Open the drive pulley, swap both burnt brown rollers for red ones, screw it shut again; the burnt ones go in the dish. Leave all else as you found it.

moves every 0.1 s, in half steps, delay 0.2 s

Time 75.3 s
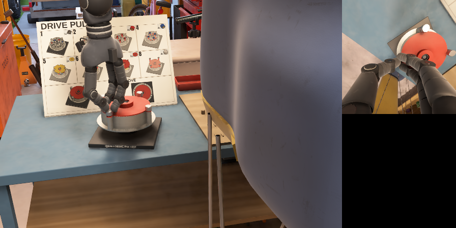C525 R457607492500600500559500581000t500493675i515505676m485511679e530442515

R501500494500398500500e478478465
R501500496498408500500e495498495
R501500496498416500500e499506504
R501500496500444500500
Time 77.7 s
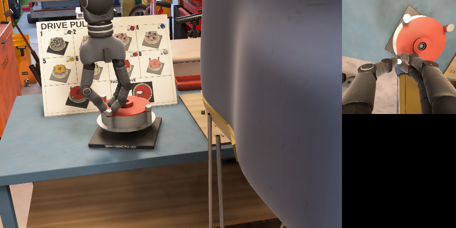C525 R458606493500600500596500529005t500485676i515512678m485513678e542465532

R505500497502592498500e508538512
R503498496500588500500e503518505
R503498495500588500500
R503498495502594500500e510530510
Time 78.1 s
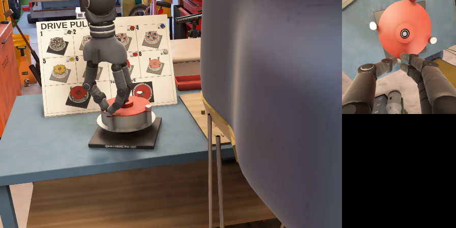C525 R459606492500600500591500459005t500485676i515512678m485512678e545474536

R501498494502598500500
R501498494502600498500
R502500492500600500500e507540507
R499500494500600500500
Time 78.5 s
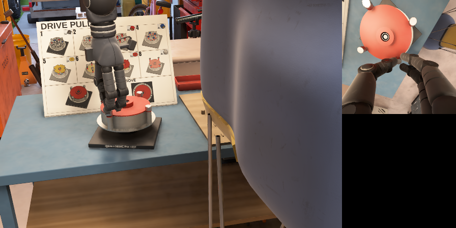C525 R459606492500600500544501410005t500485676i515512678m485512678e547479538

R500498492500600500500
R499498494502600498500
R497498493502600500500
R495498493502600500500
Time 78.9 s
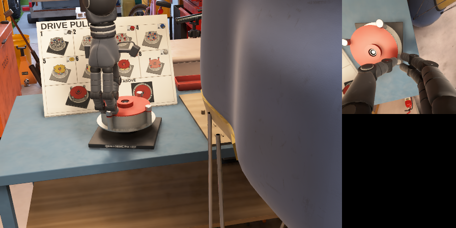C525 R459606491500600500472500404005t500485676i515512678m485512678e549488540

R497498495502600500500e500530502
R495498495500600500500
R495498495500598500500e494504499
R496498497500594500500
